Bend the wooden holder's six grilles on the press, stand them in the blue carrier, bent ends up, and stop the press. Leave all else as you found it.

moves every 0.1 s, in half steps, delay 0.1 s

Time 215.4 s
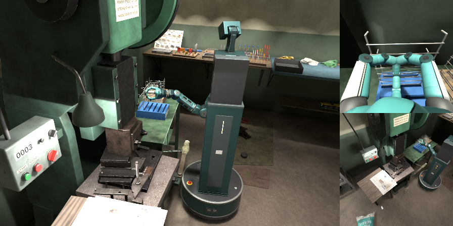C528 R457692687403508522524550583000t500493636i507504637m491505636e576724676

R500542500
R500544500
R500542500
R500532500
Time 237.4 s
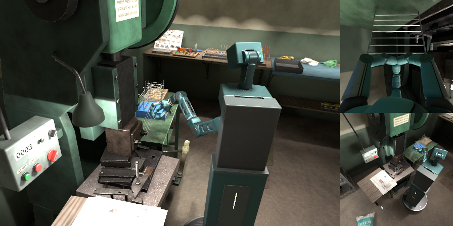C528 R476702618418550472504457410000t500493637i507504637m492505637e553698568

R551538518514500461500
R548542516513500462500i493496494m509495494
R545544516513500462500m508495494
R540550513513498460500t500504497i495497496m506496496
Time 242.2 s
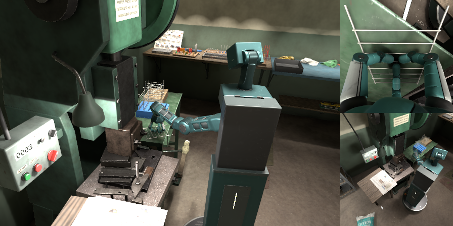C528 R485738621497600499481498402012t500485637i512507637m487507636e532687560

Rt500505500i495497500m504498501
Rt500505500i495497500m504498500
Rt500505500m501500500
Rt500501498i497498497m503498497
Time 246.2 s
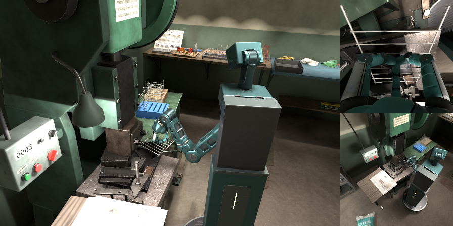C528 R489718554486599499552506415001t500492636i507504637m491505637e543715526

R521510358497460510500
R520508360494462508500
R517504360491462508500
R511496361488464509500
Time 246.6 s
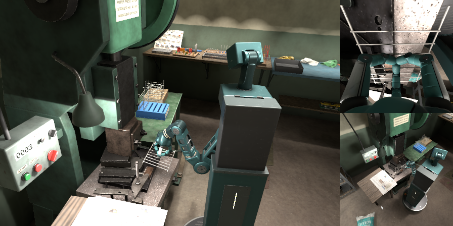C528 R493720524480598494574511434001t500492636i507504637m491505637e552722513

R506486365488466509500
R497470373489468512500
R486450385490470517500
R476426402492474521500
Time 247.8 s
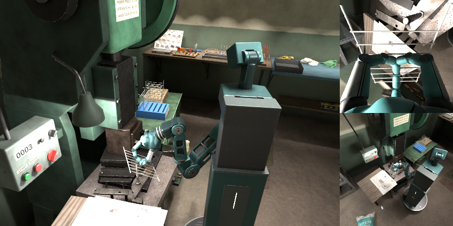C528 R470680464457586473589537475001t500492636i507504637m491505637e528700483

R412504471507508488500
R419528482508510483500
R426550492508514479500
R437572508508516476500
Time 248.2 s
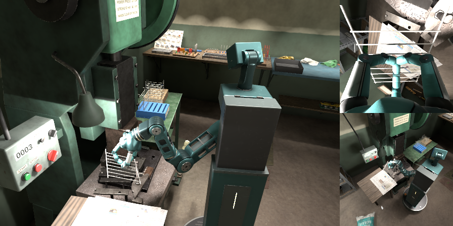C528 R451680458465592480592529473001t500492636i507504637m491505637e520687480

R447588521506518472500
R458600533504520471500
R467608540506522472500
R479608544506522472500
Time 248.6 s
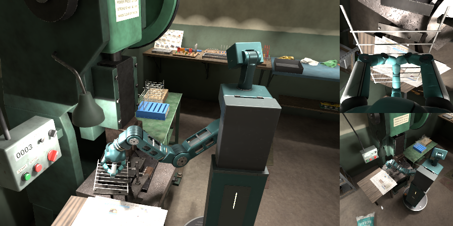C528 R441694460481597487593513464001t500492636i507504637m491505637e515681482

R486600545504520475500
R492578537503516482500
R498550523501510488500
R502522511
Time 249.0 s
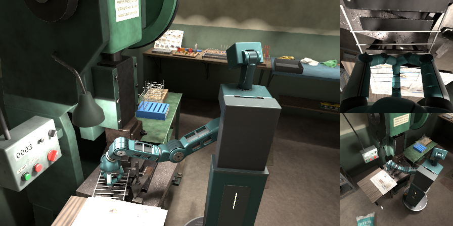C528 R437718470501600492587496450001t500492636i507504637m491505637e512678486

R502506504500502500500
hold
hold
hold
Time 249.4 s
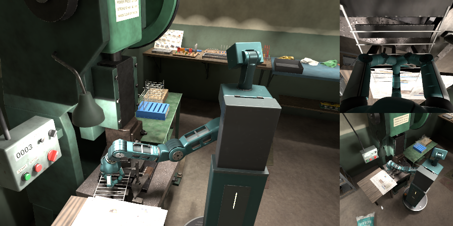C528 R437721472502600492585494448001t500492636i507504637m491505637e512678486

hold
R501500498
hold
hold
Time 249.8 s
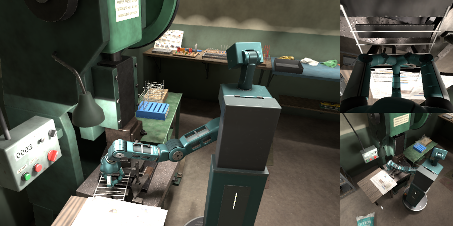C528 R437721471502600492585494448001t500492636i507504637m491505637e512678486

hold
hold
hold
R499504504
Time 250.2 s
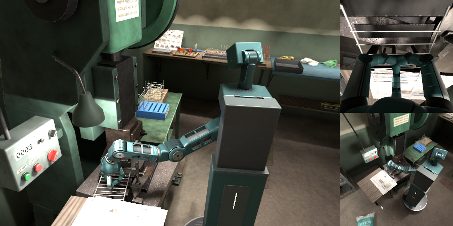C528 R437721471502600492585494448001t500492636i507504637m491505637e512678486

R498508509498500499500
R499514514
R498516519503498500500
R497514520509498502500
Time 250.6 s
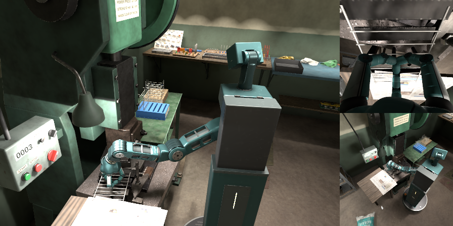C528 R437723473503600492585493448001t500492636i507504637m491505637e512678487

R498510519514500505500
R500506517512500504500
R499502514509500504500
R498500513
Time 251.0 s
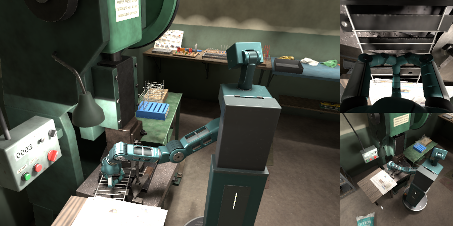C528 R436725477501600499586499449001t500492636i507504637m491505637e513681488

R500504510
R500504507
R499504504
hold
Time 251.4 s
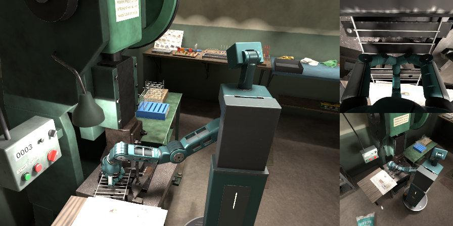C528 R436725479500600501586501449001t500492636i507504637m491505637e513682488

hold
hold
hold
hold
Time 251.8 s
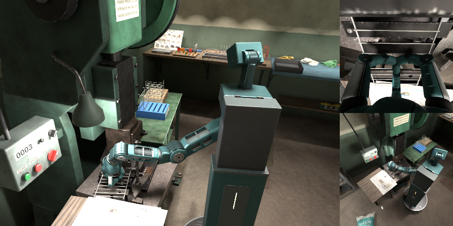C528 R436725479500600501586501449001t500492636i507504637m491505637e513682488

Rt500500498i498499497m503498497
Rt500495500i503502499m498501499
Rt500493500i506504500m495503500
Rt500493501i507504501
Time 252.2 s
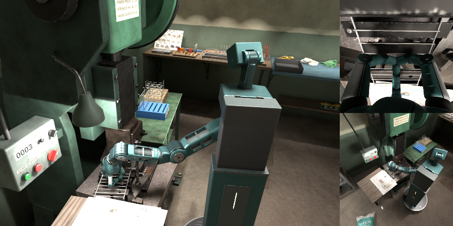C528 R436726479500600501586501449002t500491636i507504636m491505636e513682488

Rm496502500
R500502497m497502500
Rm497502501
hold
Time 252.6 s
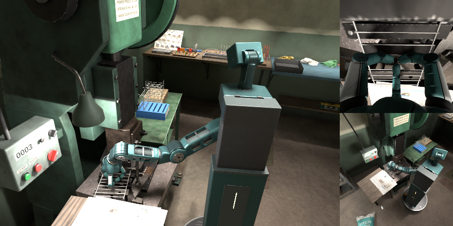C528 R436726480500600501586501449013t500484637i513507636m487507636e513682488

hold
Rm498501502
R501498498i502501501
R500490497
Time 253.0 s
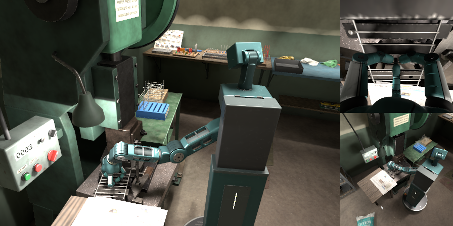C528 R436726480499600502586501449015t500484637i513508636m486508635e513682488

R500482497i501500500
R500474497m501500500
R502476494i499500500
R500480493
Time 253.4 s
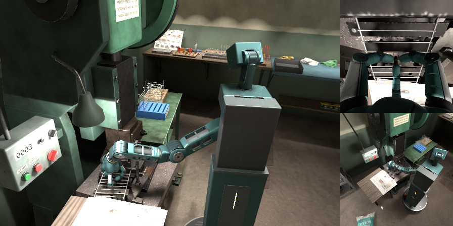C528 R436722479500600502586501449017t500484637i515508637m485509637e513680488

R501490496i499500500
hold
R500500500
hold
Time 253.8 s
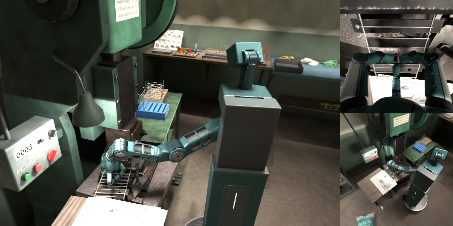C528 R436720478500600502586501449016t500484637i514508637m485508637e512679487

R500500500
hold
hold
hold
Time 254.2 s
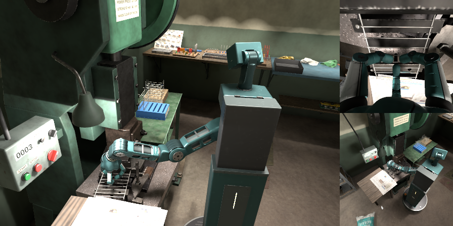C528 R436720478500600502586501449016t500484637i514508637m486508637e512679487

R502486491499500504500t500499500i501500500
R503466480497500510500t500494500i506503500m495503500
R509440464494502518500t500488500i510506500m490506500
R516418452492502524500t500485501i514508501m486508501
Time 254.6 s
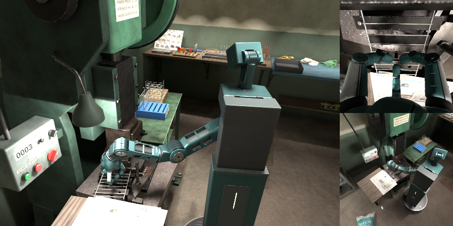C528 R436718477497600501586503449017t500483637i514508637m485508637e513680486

R525404454491500528500t500486506i515509509m485509509
R535402464490500530500t500483515i515509515m485509515
R544406481488500529500t500482513i513507511m487507511
R554410498490502527500t500482508i515509507m485509507
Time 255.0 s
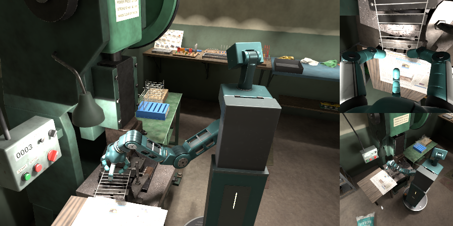C528 R440697467475597494583518447060t500462645i533519646m467519646e517685481

R562418517492502524500t500487502i512507502m488507502
R568430533493502522500
R576442549496506519500
R581452563500510517500
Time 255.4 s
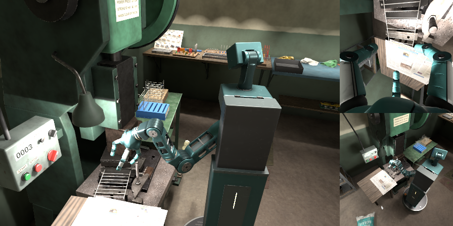C528 R453679469456589488577531444095t500444653i548528652m452528652e521690480

R583464577505516516500
R583474589508522516500
R578484603509532512500
R571490615511540506500
